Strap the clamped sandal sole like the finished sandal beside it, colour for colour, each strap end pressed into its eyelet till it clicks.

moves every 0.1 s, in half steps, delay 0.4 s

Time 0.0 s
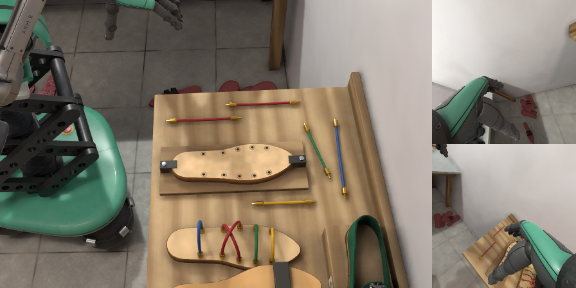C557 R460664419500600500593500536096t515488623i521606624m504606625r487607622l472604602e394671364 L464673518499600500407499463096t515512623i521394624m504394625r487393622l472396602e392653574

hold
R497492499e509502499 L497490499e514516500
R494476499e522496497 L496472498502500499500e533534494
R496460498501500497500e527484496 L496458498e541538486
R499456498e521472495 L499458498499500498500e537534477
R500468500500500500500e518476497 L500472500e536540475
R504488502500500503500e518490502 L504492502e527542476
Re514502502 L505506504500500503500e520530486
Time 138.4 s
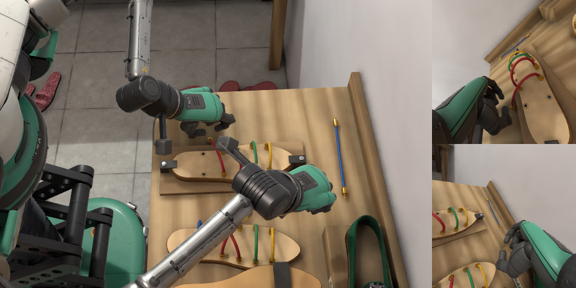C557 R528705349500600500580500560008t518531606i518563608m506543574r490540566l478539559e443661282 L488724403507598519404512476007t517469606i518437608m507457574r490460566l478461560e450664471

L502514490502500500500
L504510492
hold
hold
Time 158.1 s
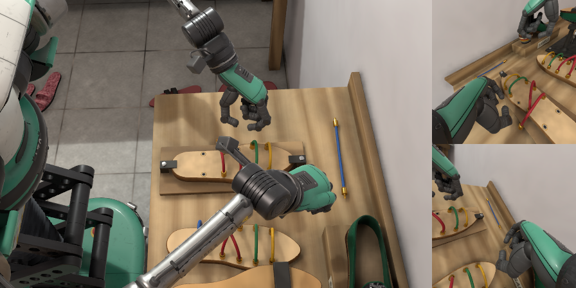C557 R528705350500600500580500560008t518531606i518563608m506543574r490540566l478539559e443661282 L503720402491595469402498522008t518469606i518436608m506456574r490460566l478461559e434676493

L468510506532476486500
L480518500524484490500
L490522496514492496500
L496520492
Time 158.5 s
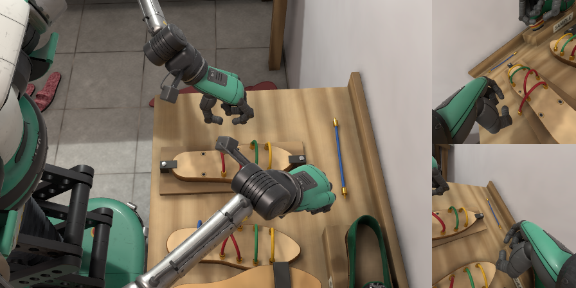C557 R528705350500600500580500560008t518531606i518563608m506543574r490540566l478539559e443661282 L494720406509600498400509500008t518469606i518436608m506456574r490460566l478461559e437670489

L498512494
L498506498500500500500
hold
hold
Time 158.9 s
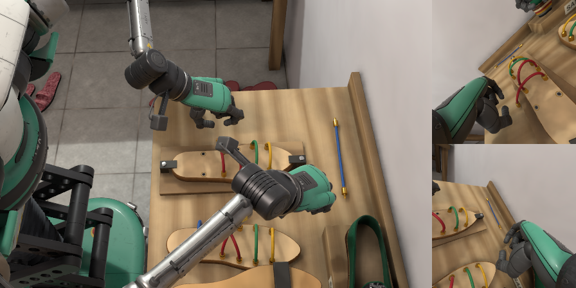C557 R528705349500600500580500560008t518531606i518563608m506543574r490540566l478539559e443661282 L493724405512599507401512495008t518469606i518436608m506456574r490460566l478461559e442669484

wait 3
L498502494
L496506486e508492490
L496512480
L496514480
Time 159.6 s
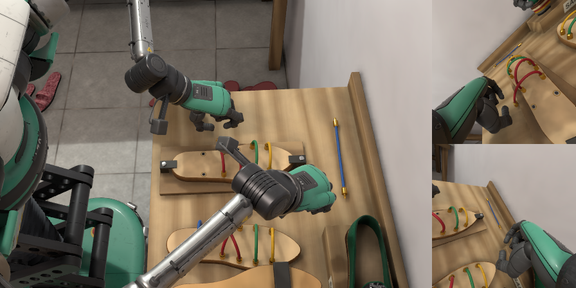C557 R528705349500600500580500560008t518531606i518563608m506543574r490540566l478539559e443661282 L493724405512599507401512495008t518469606i518436608m506456574r490460566l478461559e442669484

L498516482
L502512488
L502506494
hold
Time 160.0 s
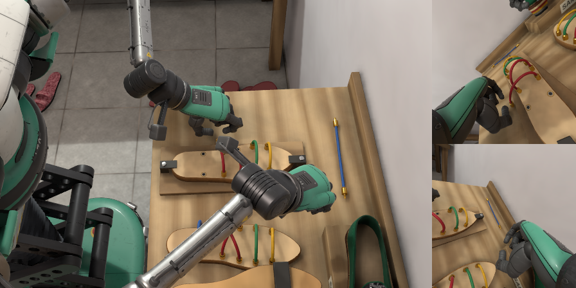C557 R528705349500600500580500560008t518531606i518563608m506543574r490540566l478539559e443661282 L492727401512599507401512495008t518469606i518436608m506456574r490460566l478461559e445668481

hold
hold
hold
Lt500499501i501505500
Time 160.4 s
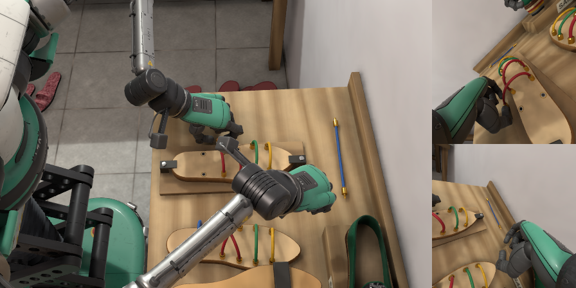C557 R528705349500600500580500560008t518531606i518563608m506543574r490540566l478539559e443661282 L492728400512599507401512495008t518469606i518436608m506456574r490460566l478461559e446669479

hold
Lt500498500i501505500
Lt500497500i500506500
Lt500497500i500505500
Lt500497500i501506500
Lt500497500i501506499
Lt500497500i501505499
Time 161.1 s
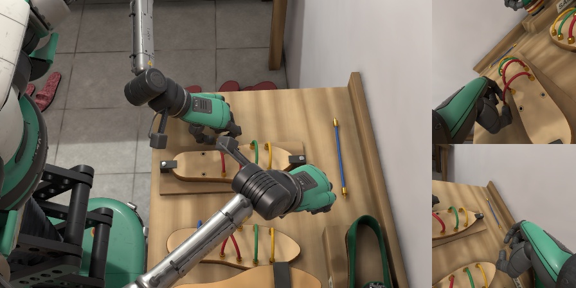C557 R528705349500600500580500560008t518531606i518563608m506543574r490540566l478539559e443661282 L492728400512599507401512495003t518467607i519441608m506456574r490460566l478461559e446669479

Lt500496499i501506498
Lt500498498i500504498
Lt500495497i501506496m500500498r500500498l501499498
Lm500500497r500500497
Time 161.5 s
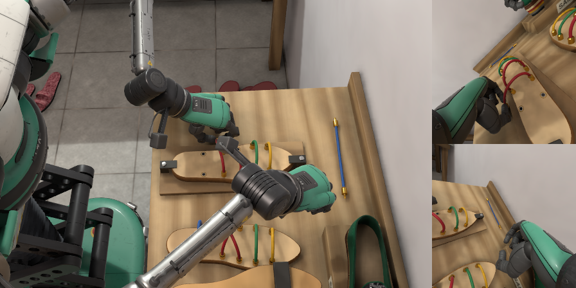C557 R528705349500600500580500560008t518531606i518563608m506543574r490540566l478539559e443661282 L492728400512599507401512495000t518464607i519447609m506456574r490460566l478461559e446669479

Lt500494497i501506496m500500497l501500497
Lt500495497m500500497r500500497l500500498
Lm500500497r500500497l500500498
Li501505497m500500497r500499498l500499498
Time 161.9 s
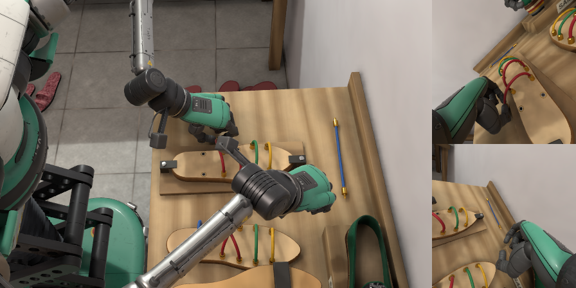C557 R528705349500600500580500560008t518531606i518563608m506543574r490540566l478539559e443661282 L492728400512599507401512495000t518464607i519448609m507456573r490460565l479461558e446669479

Lr500499498
hold
L500492500498502500500r500499499
L502482500496506502500
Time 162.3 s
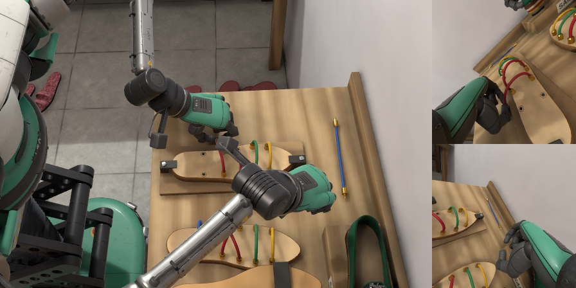C557 R528705349500600500580500560008t518531606i518563608m506543574r490540566l478539559e443661282 L492728400512599507401512495000t518464607i519448608m507456568r490460561l479460555e446669479

L504466500492512504500
L506456498490516504500
L514460498488520506500
L524470496486524506500
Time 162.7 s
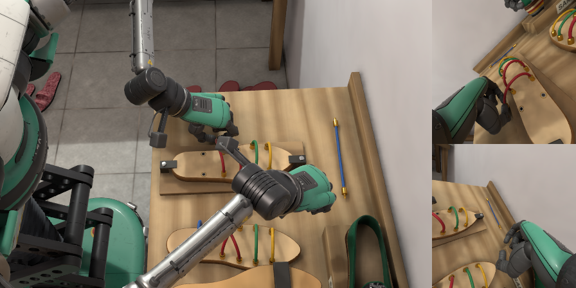C557 R528705349500600500580500560008t518531606i518563608m506543574r490540566l478539559e443661282 L492727400512599505401512497000t518464607i519448608m507456568r490459560l479460554e445669480

L534482494484528508500
L538490490482528508500
L536496484484526506500i501506497
L526502478486522504500t500494497i501506496m500500499r500500499l500500499
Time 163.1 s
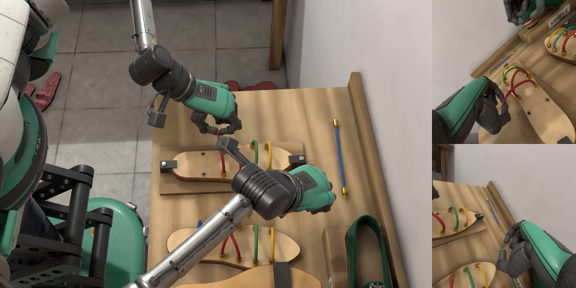C557 R527705349500600500580500560008t518531606i518563608m506543574r490540566l478539559e443661282 L495719399508600496401508509000t518464607i519448608m507456568r490459560l479460554e441669485

L518504480490516502500i501507496m500499498r500499498e504504498
L510504486492510502500t501493496m500499498l500499498
Lt501492496i502508495m500500497r500499498
Lm500500497r500499498l500499498
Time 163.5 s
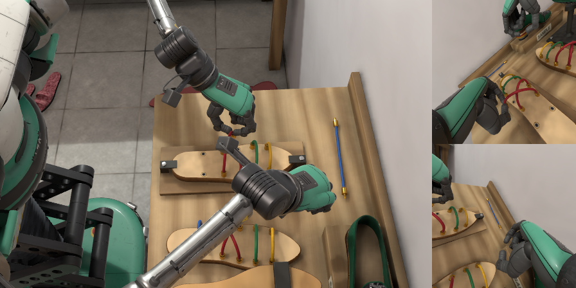C557 R528705349500600500580500560008t518531606i518563608m506543574r490540566l478539559e443661282 L502719395501599484404505528000t518464607i519449608m507456567r490459560l478459554e440672487

hold
L500500500
Lr499500499
hold
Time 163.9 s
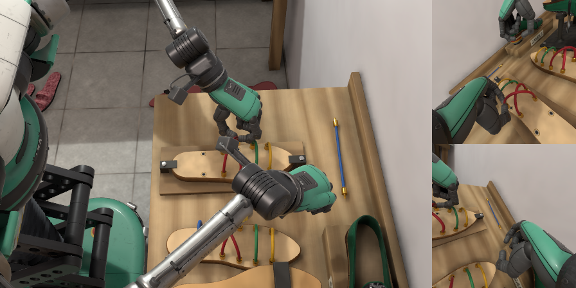C557 R528705349500600500580500560008t518531606i518563608m506543574r490540566l478539559e443661282 L503719394500598481405505531000t518464607i519449608m507456564r490457557l478458552e440672487

hold
L500502498
L500506494
L500508494
L500508498
L500506500
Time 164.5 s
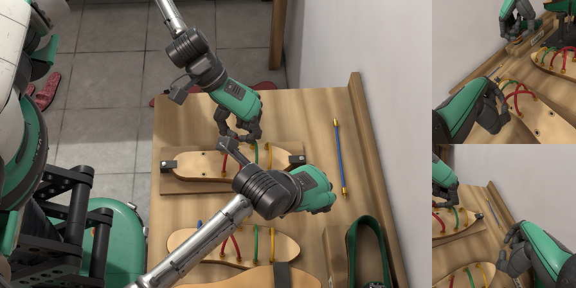C557 R528705349500600500580500560008t518531606i518563608m506543574r490540566l478539559e443661282 L503719394500598481405506530000t518464607i519449608m507455563r489457556l478458551e441672487

L500506502
L500506500
L500506500
L500506500
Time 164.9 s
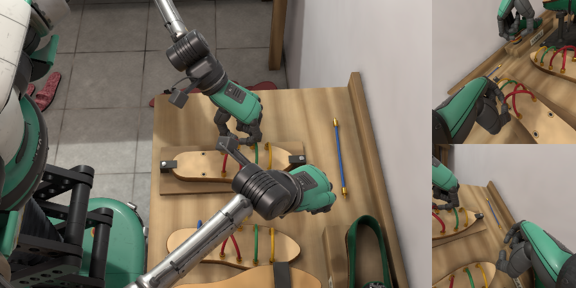C557 R528705349500600500580500560008t518531606i518563608m506543574r490540566l478539559e443661282 L503721393500598481405505530000t518464607i519449608m507455563r489457556l478458551e441673486

hold
hold
hold
hold
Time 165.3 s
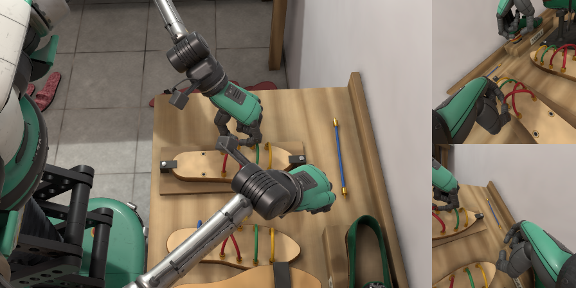C557 R527705349500600500580500560008t518531606i518563608m506543574r490540566l478539559e443661282 L504722393500598481405506530000t518464606i519449608m507455563r489457556l478458551e441673486

hold
hold
L498508500
L498514502
L498518502
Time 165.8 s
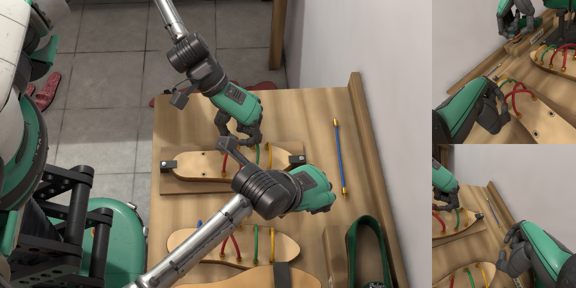C557 R527705349500600500580500560008t518531606i518563608m506543574r490540566l478539559e443661282 L504722393500598481405506530000t518464606i519449608m507455563r489457556l478458551e441673486

L500520502
L500522500
L500524500
L498528500
L498530500
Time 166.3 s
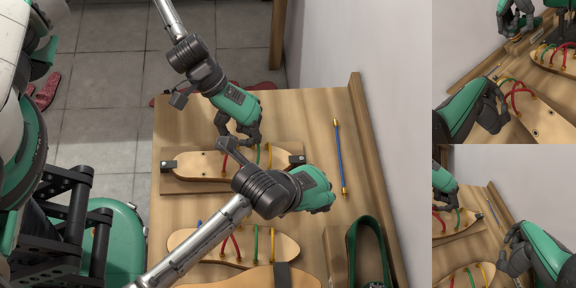C557 R527705350500600500580500560008t518531606i518563608m506543574r490540566l478539559e443661282 L503723394500598481405506530000t518464605i519449607m507455563r489457556l478458551e441674487

hold
L500524500
hold
hold
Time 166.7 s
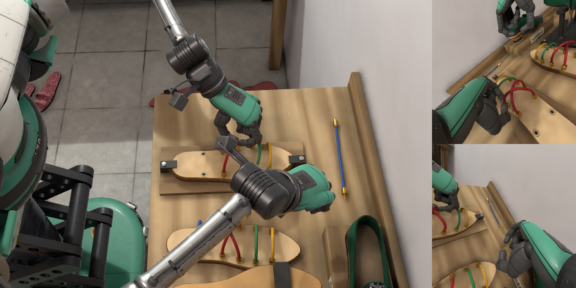C557 R527705350500600500580500560008t518531606i518563608m506543574r490540566l478539559e443661282 L503724394501598481405507530000t518464604i519449606m507455563r489457556l478458551e441675487

L500512500t500494499i501506498
L498504500t500498500i500499500m500499503r500500503l501501503
L500500500t500504502i499491501m499501509r501503506l501503505
L500498500t499505502i498489502m499500507r501502505l500502504
L500496500t499506502i498489501m500500504
L500494500t500503501i499491501m500500502r500500502l500500502
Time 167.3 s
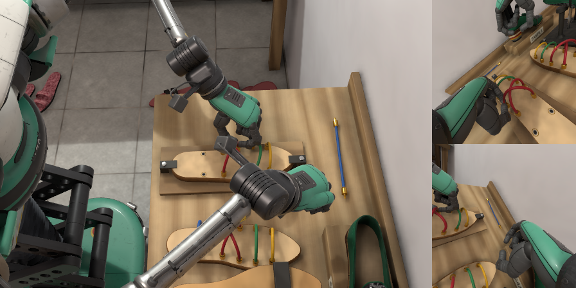C557 R527705349500600500580500560008t518531606i518563608m506543574r490540566l478539559e443661282 L503724394500598481405506530000t518464605i519449606m507455563r489457556l478458551e441675487

L502492506i499493501m500500502
L506490512m500500502r500500502
L508484518m500500502r500500502l501500502
L510478524r500500502
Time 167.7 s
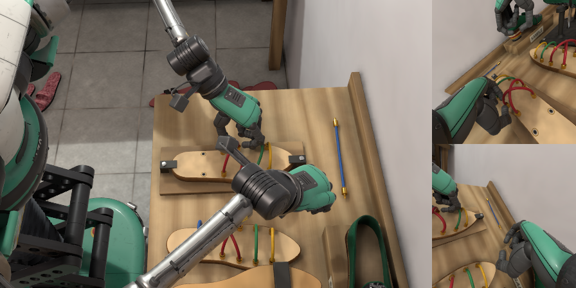C557 R527705349500600500580500560008t518531606i518563608m506543574r490540566l478539559e443661282 L503724394500598481405506531007t517469606i518439607m506456571r490459562l478461556e441675487

L510478524i499499501r500500502e486488512
L506486516i500501500l500500501
L502492506i501503500
hold
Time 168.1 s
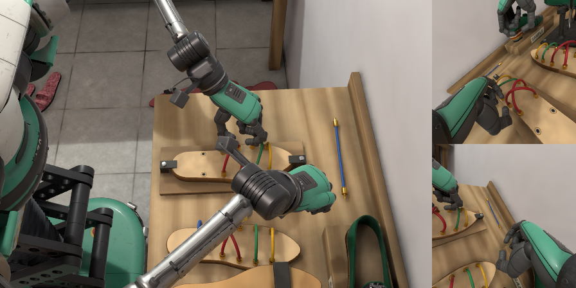C557 R527705349500600500580500560008t518531606i518563608m506543574r490540566l478539559e443661282 L504721396500598481405506531009t518470607i518434608m506456573r490460564l479461558e439674488

Li500503499
hold
hold
Lt495491507i503510502
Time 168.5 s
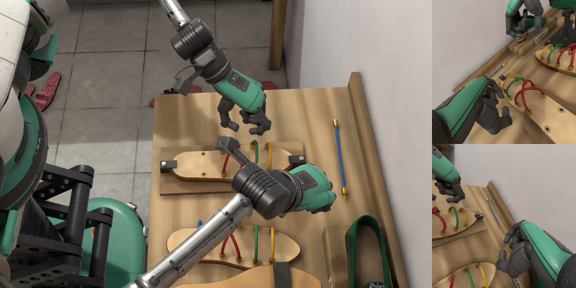C557 R528705349500600500580500560008t518531606i518563608m506543574r490540566l478539559e443661282 L505719399500598481405506530009t518470607i518436608m506456574r490460566l479461559e438673489

Lt497479504i503501504
Lt500473497i502494505
Lt505471493i500492506
Lt505480495i500495505
Lt503488498i500498504
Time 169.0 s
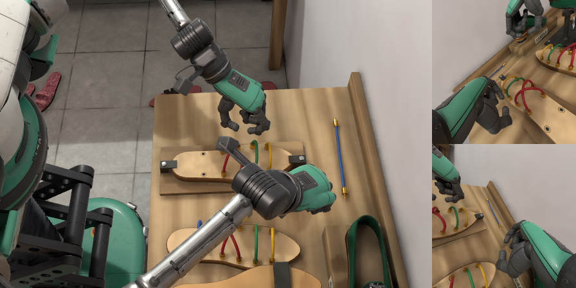C557 R528705349500600500580500560008t518531606i518563608m506543574r490540566l478539559e443661282 L505719399500598481405506530000t514461612i520442610m506456574r490460566l479461559e438673489

Lt502493499i500498504
Lt502494499i500498504m500501500
Li500496503
Lt501495498i499495503
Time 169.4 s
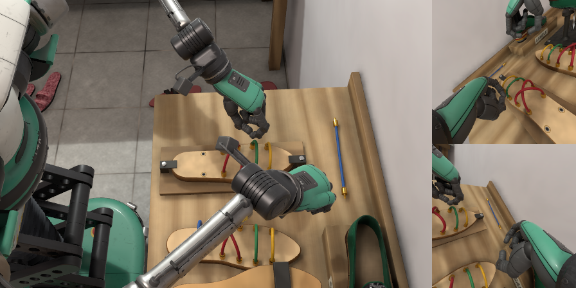C557 R528705349500600500580500560008t518531606i518563608m506543574r490540566l478539559e443661282 L505719399500598481405505530000t516439610i521430617m506456574r490460566l479461559e438673489

Li500494503
L500500500i500493503
Li500493502
L504500502502498500500i500492502
L518500504504496500500i500493501
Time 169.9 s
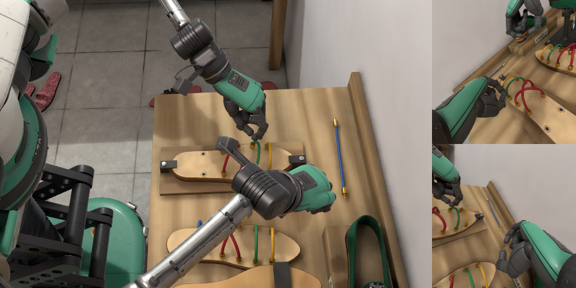C557 R527705350500600500580500560008t518531606i518563608m506543574r490540566l478539559e443661282 L505719399500598481405506530000t517438613i520426622m506455574r490460566l479461559e438673489

L542498510506488502500i500493501
L572498516510480502500i500493501
L594500525514474502500i500494501
L606502527516470502500i500493500e544486440
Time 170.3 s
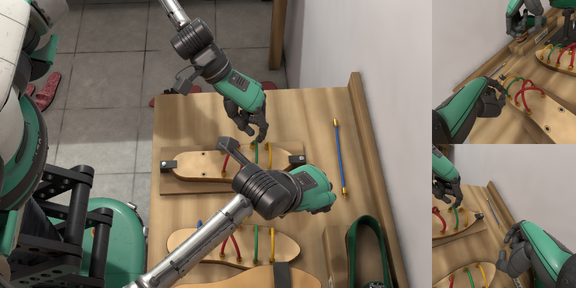C557 R528705349500600500580500560008t518531606i518563608m506543574r490540566l478539559e443661282 L506719399500598482405505530000t518436612i520416626m506456574r490460566l479461559e439672488

L606504527516470502500i501492499e544488434
L596508525514474500500i501492499e540490434
L578518521512478500500i500493499
L556526514508486498500i500494498
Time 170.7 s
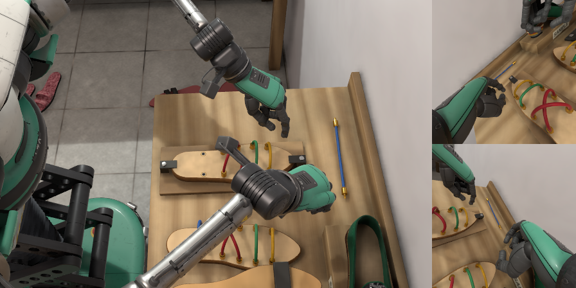C557 R528705349500600500580500560008t518531606i518563608m506543574r490540566l478539559e443661282 L523719404500600491401501514000t518435611i520407627m506456574r490460566l479461560e446671480

L536532510504492498500
L522526508502496498500
L514516504502496498500
hold
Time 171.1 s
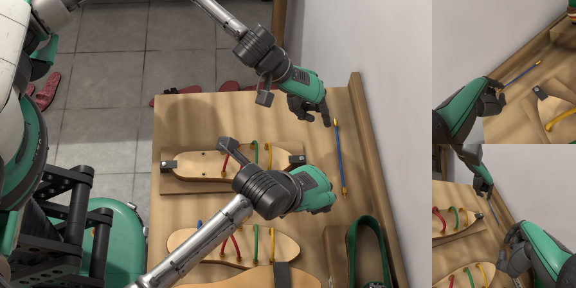C557 R528705349500600500580500560008t518531606i518563608m506543574r490540566l478539559e443661282 L538721408499600498400499499000t518434611i521398625m506456574r490460566l479461560e453671468

hold
hold
hold
hold
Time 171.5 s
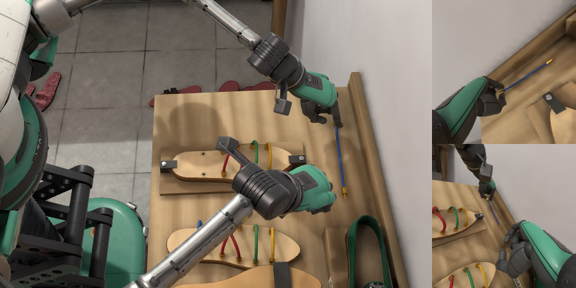C557 R528705350500600500580500560008t518531606i518563608m506543574r490540566l478539559e443661282 L543726410500600500400500496000t518434611i521398626m506456575r490460566l479461560e454673466

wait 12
L502500500
L508500500
L510502500
L510502498
L506506500
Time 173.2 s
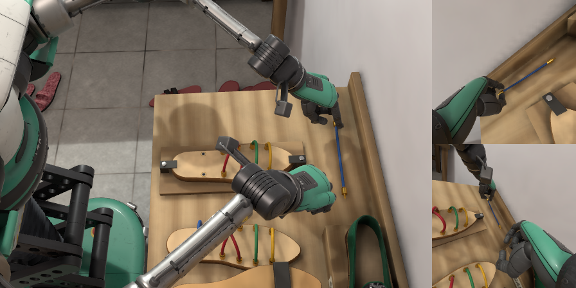C557 R528705349500600500580500560008t518531606i518563608m506543574r490540566l478539559e443661282 L543726410500600500400500496000t518434611i521398626m506456575r490460566l479461560e454673466

L502508500
L500512500
L500512500
L500510500500502500500
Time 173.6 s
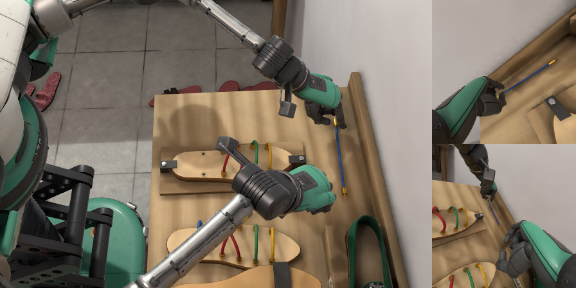C557 R528705349500600500580500560008t518531606i518563608m506543574r490540566l478539559e443661282 L545727410500600500400500496000t518434611i521398626m506456575r490460566l479461560e455673464

L498508500
L498506500
L500506500
L500508500i500493497
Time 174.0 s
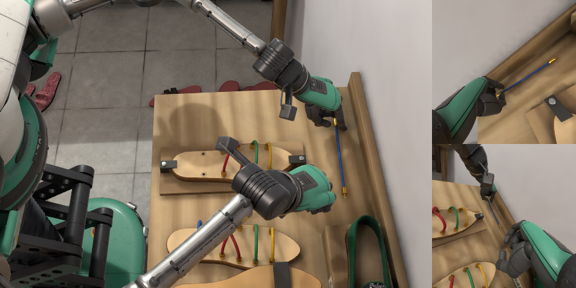C557 R528705349500600500580500560008t518531606i518563608m506543574r490540566l478539559e443661282 L545729410500600500400500497000t518434611i521398626m506456575r490460566l479461560e455675464

L500500500i501490496
hold
Li501490496
Li500497499
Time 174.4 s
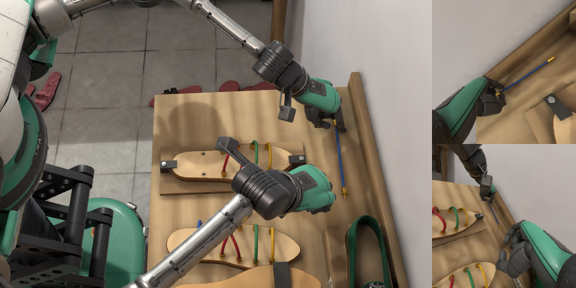C557 R527705349500600500580500560008t518531606i518563608m506543574r490540566l478539559e443661282 L545730409501600500400501497000t518434611i521398625m506456575r490460566l479461560e455675464

Li500502501
Li500505502
hold
L498496500i500502501
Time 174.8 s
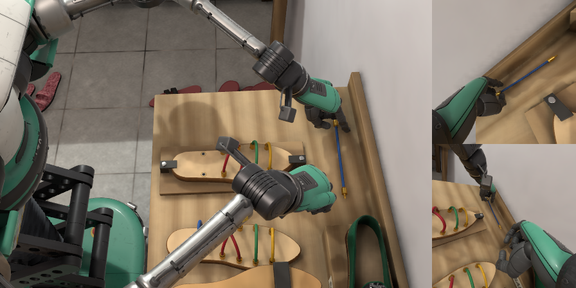C557 R528706349500600500580500560008t518531606i518563608m506543574r490540566l478539559e443661282 L545731410500600500400500497000t518434611i521389622m506456575r490460566l479461560e455675464

L496496500
L490496500
L484498500
L482498502
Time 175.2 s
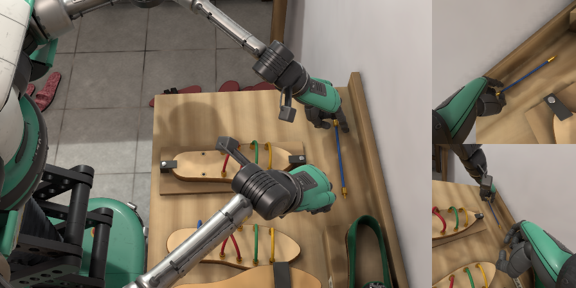C557 R528705349500600500580500560008t518531606i518563608m506543574r490540566l478539559e443661282 L545730409500600500400500497000t518434611i521393624m506456575r490460566l479461560e455675464

L482498500
L482498500
L482500500
L482500500
